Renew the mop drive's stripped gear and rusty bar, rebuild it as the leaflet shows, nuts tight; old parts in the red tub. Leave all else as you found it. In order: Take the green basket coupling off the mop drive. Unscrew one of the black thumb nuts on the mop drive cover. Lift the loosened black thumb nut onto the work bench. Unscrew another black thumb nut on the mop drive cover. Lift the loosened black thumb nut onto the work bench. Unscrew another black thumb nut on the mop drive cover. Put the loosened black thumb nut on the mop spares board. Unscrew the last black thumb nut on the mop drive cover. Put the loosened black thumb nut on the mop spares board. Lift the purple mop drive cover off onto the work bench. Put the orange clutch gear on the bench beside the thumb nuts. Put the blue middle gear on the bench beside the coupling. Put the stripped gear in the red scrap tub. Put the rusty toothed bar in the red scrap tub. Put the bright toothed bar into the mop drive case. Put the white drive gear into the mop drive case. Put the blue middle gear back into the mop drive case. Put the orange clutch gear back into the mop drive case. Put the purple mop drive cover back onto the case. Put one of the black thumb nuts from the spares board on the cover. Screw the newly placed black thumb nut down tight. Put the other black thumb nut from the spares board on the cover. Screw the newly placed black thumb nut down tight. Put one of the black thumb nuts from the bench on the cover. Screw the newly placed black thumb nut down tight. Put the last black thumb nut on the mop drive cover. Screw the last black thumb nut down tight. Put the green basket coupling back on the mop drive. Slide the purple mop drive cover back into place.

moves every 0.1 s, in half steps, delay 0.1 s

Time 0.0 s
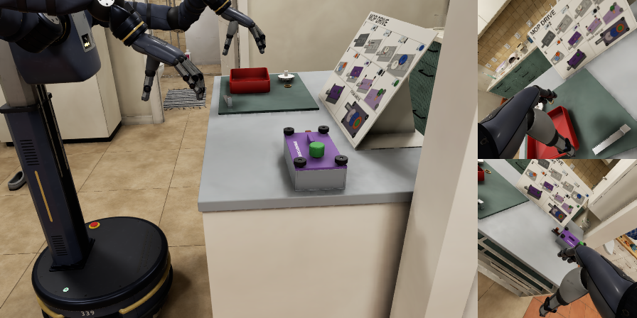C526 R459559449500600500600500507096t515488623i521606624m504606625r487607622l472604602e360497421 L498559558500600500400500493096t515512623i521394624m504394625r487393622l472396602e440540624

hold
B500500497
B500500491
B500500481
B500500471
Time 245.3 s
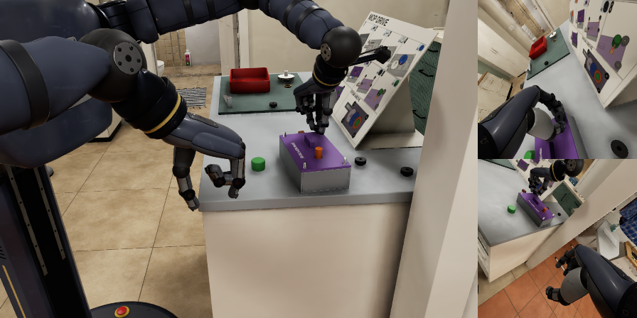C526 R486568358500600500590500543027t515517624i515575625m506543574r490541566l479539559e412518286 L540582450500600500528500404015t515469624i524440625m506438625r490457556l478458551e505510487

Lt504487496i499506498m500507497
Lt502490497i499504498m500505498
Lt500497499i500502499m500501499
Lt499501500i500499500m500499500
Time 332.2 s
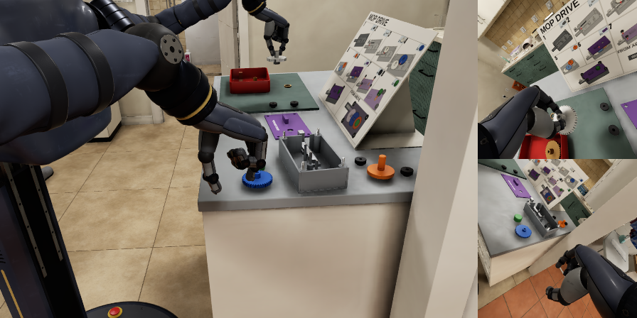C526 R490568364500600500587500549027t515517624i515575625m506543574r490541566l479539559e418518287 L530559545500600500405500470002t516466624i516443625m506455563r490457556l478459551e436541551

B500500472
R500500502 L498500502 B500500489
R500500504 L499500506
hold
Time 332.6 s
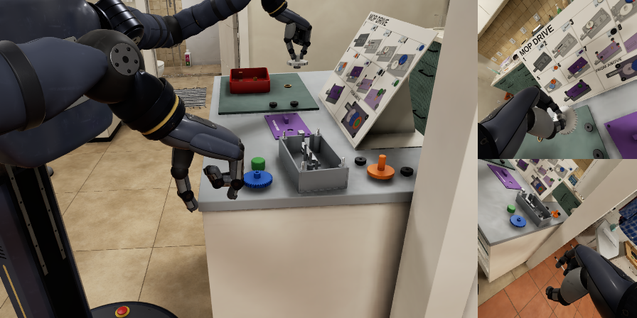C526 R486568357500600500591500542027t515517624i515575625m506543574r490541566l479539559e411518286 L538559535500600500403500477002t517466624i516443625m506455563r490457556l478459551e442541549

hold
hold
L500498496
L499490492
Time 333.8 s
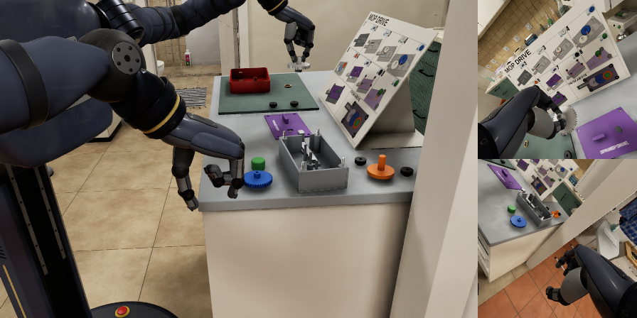C526 R486568358500600500590500543027t515517624i515575625m506543574r490541566l479539559e412518286 L536555506500600500401500483002t517466624i516443625m506455563r490457556l478459551e450532548

L490498380498512500500
L488498381498512500500t501489496
L488500381500512500500e567438460
L490500380500512500500e570432452
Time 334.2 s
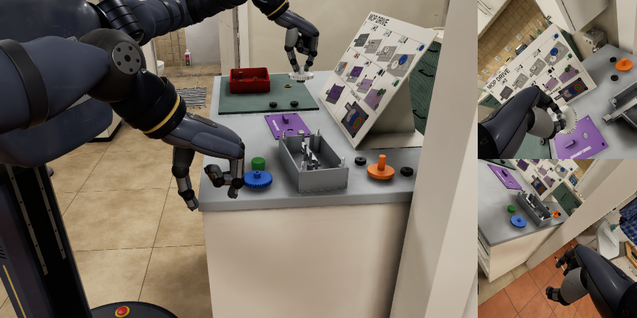C526 R486568358500600500590500543027t515517624i515575625m506543574r490541566l479539559e412518286 L533555476500600500400500494002t517466624i516443625m506455563r490457556l478459551e468518541

L492498382498510500500
L490520386498510500500
L491540396500510500500
L494566424500508500500e552484446
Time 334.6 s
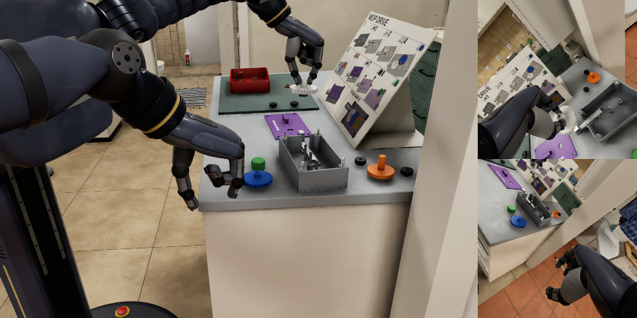C526 R486568358500600500590500543027t515517624i515575625m506543574r490541566l479539559e412518286 L531558450500600500400500502002t516466624i516443625m506455563r490457556l478459551e483507526

L496582452498508500500e535504463
L496570478
L498548494
L500528500
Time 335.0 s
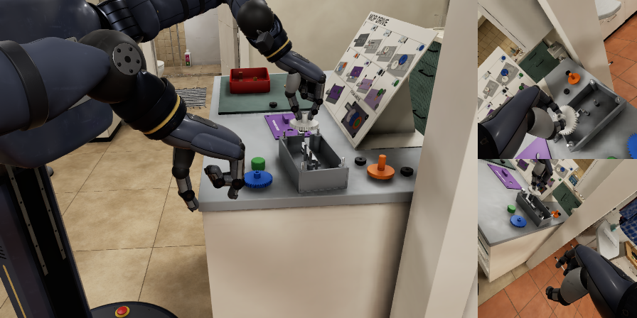C526 R486568358500600500590500543027t515517624i515575625m506543574r490541566l479539559e412518286 L530573441500600500400500506002t516466624i516443625m506455563r490457556l478459551e489509520

L500516500500502498500
L500508500
L500504500
hold
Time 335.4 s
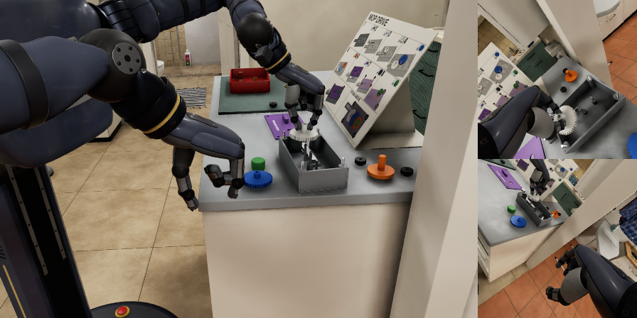C526 R486568358500600500590500543027t515517624i515575625m506543574r490541566l479539559e412518286 L530577440500600500400500507002t516466624i516443625m506455563r490457556l478459551e490510520

hold
L500500500
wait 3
L504502502
L506504499
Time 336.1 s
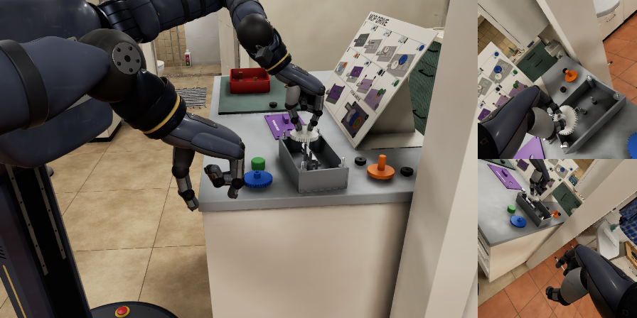C526 R486568358500600500590500543027t515517624i515575625m506543574r490541566l479539559e412518286 L530577440500600500400500507002t516466624i516443625m506455563r490457556l478459551e490510520

L504508500
L502510500
L500510500t500489497
L500510500
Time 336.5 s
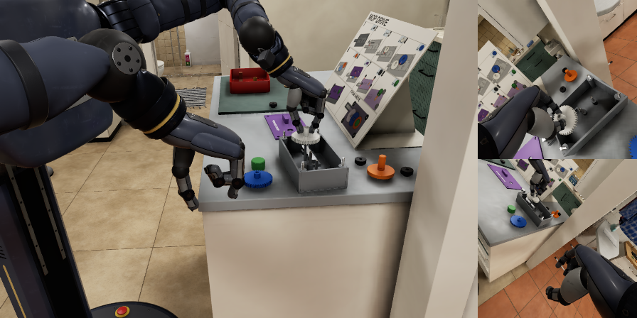C526 R486568358500600500590500543027t515517624i515575625m506543574r490541566l479539559e412518286 L531579440500600500400500507002t516466624i516443625m506455563r490457556l478459551e490511520

L500510500
L500510500
L500510500
L500510500
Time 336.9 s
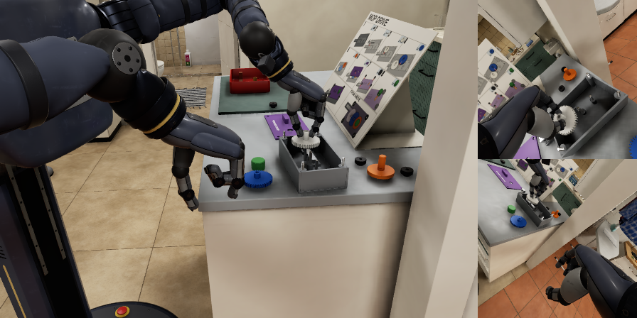C526 R486568358500600500590500543027t515517624i515575625m506543574r490541566l479539559e412518286 L531581440500600500400500507002t515466624i516443625m506455563r490457556l478459551e491512519

L498508500
L498508500
L500510500
L500510500
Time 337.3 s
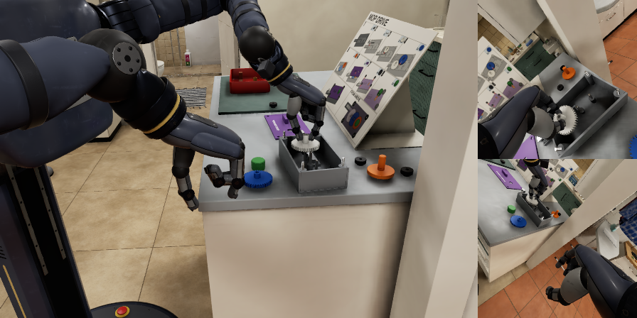C526 R486568358500600500590500543027t515517624i515575625m506543574r490541566l479539559e412518286 L531583440500600500400500507002t515466624i516443625m506455563r490457556l478459551e491513519

L500510500
L498510500
L498508500
L500508500
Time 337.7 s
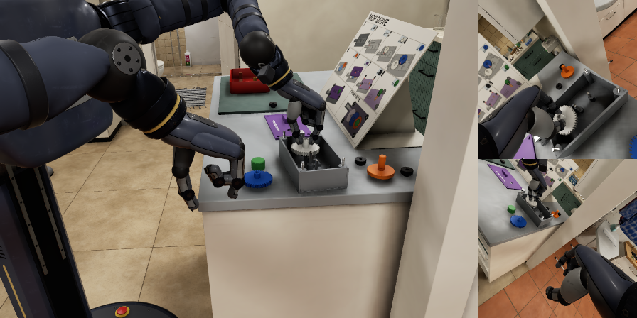C526 R486568358500600500590500543027t515517624i515575625m506543574r490541566l479539559e412518286 L531586440500600500400500507002t515466624i516443625m506455563r490457556l478459551e491514519

L500510500e503496494
L500510500
L500508500
L498508500
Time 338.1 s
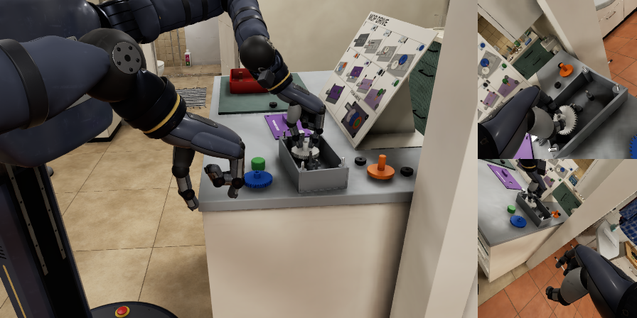C526 R486568358500600500590500543027t515517624i515575625m506543574r490541566l479539559e412518286 L531588440500600500400500507002t515466624i516443625m506455563r490457556l478459551e492514518

hold
L498502500
Lt502489496
hold
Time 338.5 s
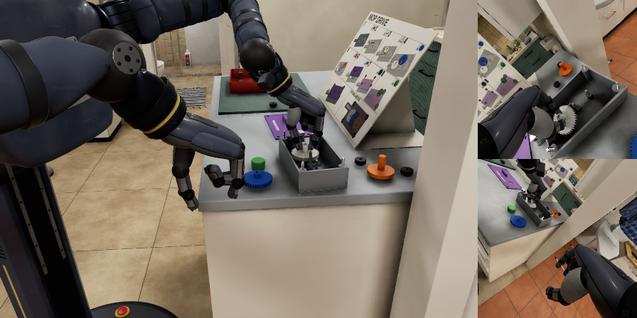C526 R486568358500600500590500543027t515517624i515575625m506543574r490541566l479539559e412518286 L531589440500600500400500507002t515466624i516443625m506455563r490457556l478459551e492514518

Lt502491497i501509497
Lt500497499i500503499
Lt499501500i500499500
Lt499502500i500498500
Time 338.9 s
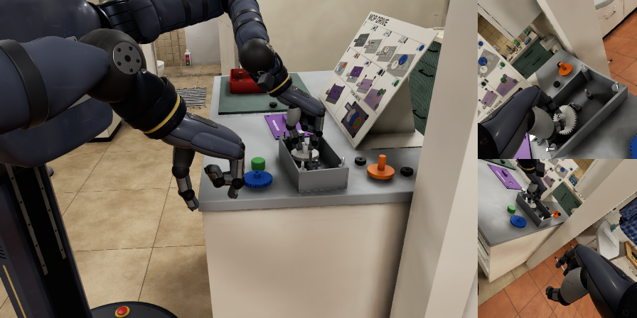C526 R486568358500600500590500543027t515517624i515575625m506543574r490541566l479539559e412518286 L531589440500600500400500507002t516466624i516442625m506455563r490457556l478459551e492514518

Lt500503500i500497500
Lt500504500i500496500
Lt500507501i499491500m500501505r500502504l500500503
Lm500501504l500501503
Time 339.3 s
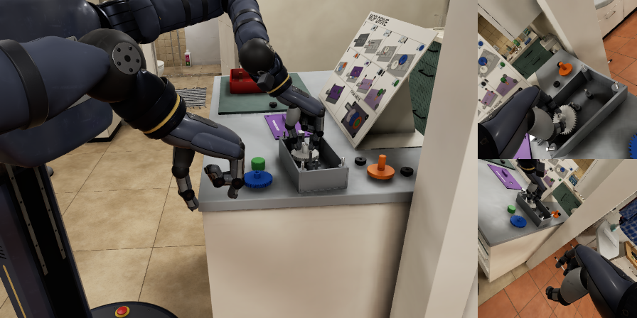C526 R486568358500600500590500543027t515517624i515575625m506543574r490541566l479539559e412518286 L531589440500600500400500507008t515470624i516438626m506455563r490457556l478459551e492514518

Lm500501508r500502507l501502506
Lt500502500m500500505r500500504l500501503
Lr500500502
Lm500500502r500500502l500500502
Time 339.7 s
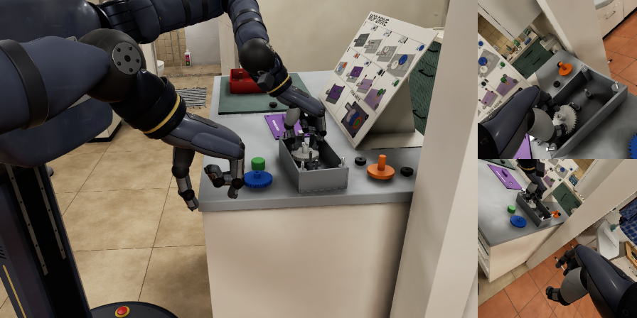C526 R486568358500600500590500543027t515517624i515575625m506543574r490541566l479539559e412518286 L531589440500600500400500507016t515475625i515431626m506457570r490459562l478460556e492514518

Lm500500502
Lm500500502r500500502
Lm500500502r500500502l501500502
L500498500m500500502
hold
L500494500r500501501
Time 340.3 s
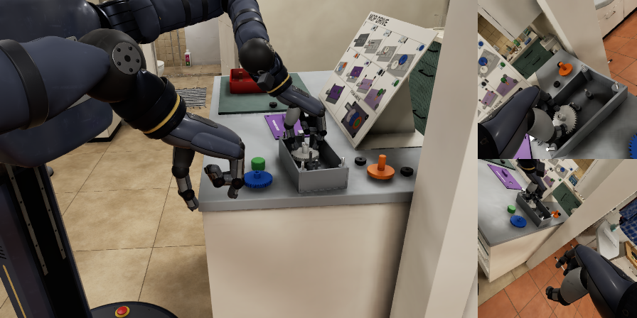C526 R486568358500600500590500543027t515517624i515575625m506543574r490541566l479539559e412518286 L531588440500600500400500507016t515475625i515431626m507457574r490459565l479460559e492514518

L500488500
L500474500500502500500
L494458497500508500500
L472442478500532500500
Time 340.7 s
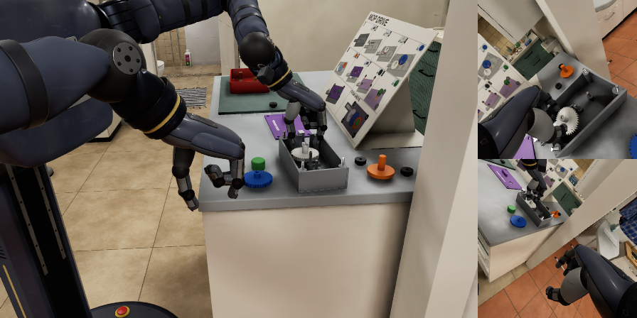C526 R486568358500600500590500543027t515517624i515575625m506543574r490541566l479539559e412518286 L530583440500600500400500510017t515475625i515431626m507457574r490460566l479460559e491513520

L448436456500558500500
L427456440500576500500e485482513
L416484431500586502500e496486502
L414510427500588502500e511494485
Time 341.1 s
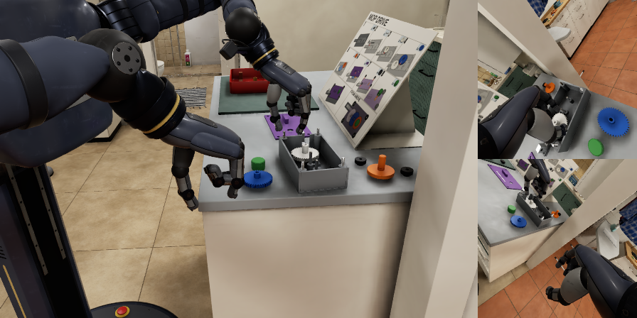C526 R486568358500600500590500543027t515517624i515575625m506543574r490541566l479539559e412518286 L516574428500600500420500559017t515475625i515431626m507457574r490460566l479460559e488509522

L420530430500584500500e522500474
L442546453498564500500e522510472
L468550475498540502500
L487540491498522502500
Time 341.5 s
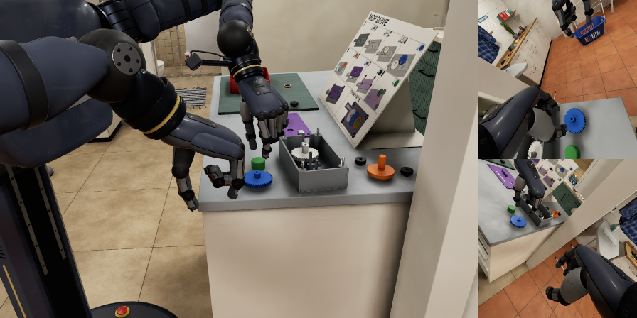C526 R486568358500600500590500543027t515517624i515575625m506543574r490541566l479539559e412518286 L503582417501600500457500590017t515475625i515431626m507457574r490460566l479460559e492510516

L496526498498510500500
L498514500
L500508500
hold
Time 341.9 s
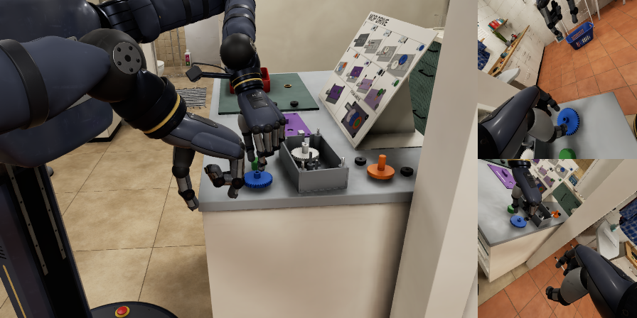C526 R486568358500600500590500543027t515517624i515575625m506543574r490541566l479539559e412518286 L503586417501600500461501592017t515475625i515431626m507457574r490460566l479460559e493512516

L500502500
hold
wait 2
L500512502t500494500i500506500
L502522502
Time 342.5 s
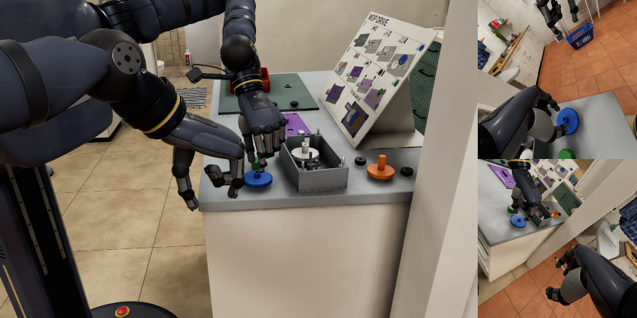C526 R486568358500600500590500543027t515517624i515575625m506543574r490541566l479539559e412518286 L503586417500600499460501592017t515475625i515431626m507457574r490460566l479460559e493512516

L502522502i500506500
L500518502t500495500i501506500
L500512500t500495500i501506500
L500506500t500495500i501506500
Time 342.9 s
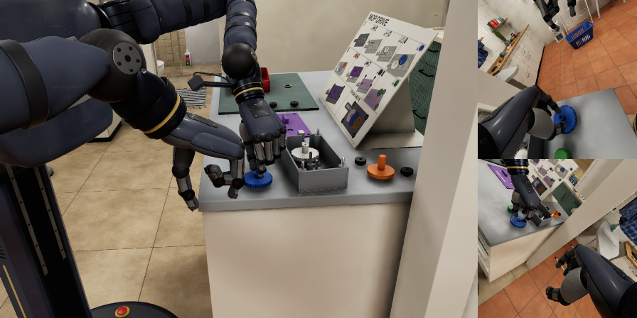C526 R486568358500600500590500543027t515517624i515575625m506543574r490541566l479539559e412518286 L503591417500600500461501592006t515468625i516439626m507457574r490460566l479460559e494515516

L500502500t500495500i501506500
Lt500496499i500505499
Lt500492497i501508497m500500498r500500498l500500498
Lt501488496i502512495m500500497r500500497
